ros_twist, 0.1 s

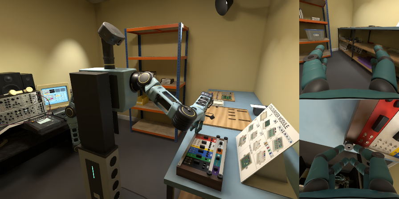R 267 -466 933, -8 24 -97, -94 -33 -1, 20, tips 18 -18 131, 19 18 131, -19 8 131, -19 -8 131. L 205 260 733, 83 -54 10, -55 -84 4, 112, tips 19 66 131, 19 -66 131, -19 -66 131, -19 66 131. Base. Camera -649 -614 1401, 85 43 -28, 45 -89 -2

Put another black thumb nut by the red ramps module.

right_twist: {linear: {x: -0.026, y: -0.027, z: 0.022}, angular: {x: 0.04, y: -0.08, z: 2.05}}
right_gripper: {position: 0.027}
right_thumb: {thumb_x: -0.001, thumb_y: 0.018, thumb_z: 0.000}
right_index: {index_x: 0.000, index_y: 0.000, index_z: 0.000}
right_middle: {middle_x: 0.000, middle_y: 0.010, middle_z: -0.001}
right_ring: {ring_x: 0.000, ring_y: 0.000, ring_z: 0.000}
left_twist: {linear: {x: 0.000, y: 0.000, z: 0.000}, angular: {x: 0.00, y: 0.00, z: 0.00}}
left_gripper: {position: 0.112}
left_thumb: {thumb_x: 0.000, thumb_y: 0.000, thumb_z: 0.000}
left_index: {index_x: 0.000, index_y: 0.000, index_z: 0.000}
left_middle: {middle_x: 0.000, middle_y: 0.000, middle_z: 0.000}
left_ring: {ring_x: 0.000, ring_y: 0.000, ring_z: 0.000}
cmd_vel: {linear: {x: 0.000, y: 0.000}, angular: {z: 0.00}}
